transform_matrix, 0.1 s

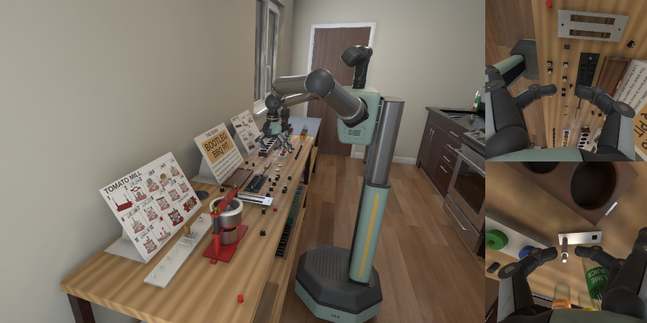R 535 -608 43, 0 0 -100, 61 -80 0, 24, tips 0 -22 129, 23 103 129, 0 20 131, -23 103 129. L 430 315 254, 0 -1 -100, 100 0 0, 27, tips 0 23 129, 23 -100 131, 0 -21 131, -23 -102 129. Base. Camera 155 1549 676, 30 -88 -36, -94 -33 1
right matrix: 0.795 0.606 -0.003 0.535 0.606 -0.795 0.002 -0.608 -0.001 -0.004 -1.000 0.043; gripper: 0.024; thumb: 0.000 -0.022 0.129; index: 0.023 0.103 0.129; middle: 0.000 0.020 0.131; ring: -0.023 0.103 0.129
left matrix: 0.004 1.000 -0.003 0.430 1.000 -0.004 -0.010 0.315 -0.010 -0.003 -1.000 0.254; gripper: 0.027; thumb: 0.000 0.023 0.129; index: 0.023 -0.100 0.131; middle: 0.000 -0.021 0.131; ring: -0.023 -0.102 0.129
base: 0.000 0.000 0.000

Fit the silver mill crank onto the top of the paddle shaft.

right matrix: 0.795 0.607 0.000 0.535 0.607 -0.795 0.002 -0.608 0.001 -0.002 -1.000 0.039; ring: -0.023 0.102 0.129
left matrix: 0.004 1.000 -0.003 0.430 1.000 -0.004 -0.011 0.315 -0.011 -0.003 -1.000 0.254; index: 0.023 -0.103 0.128
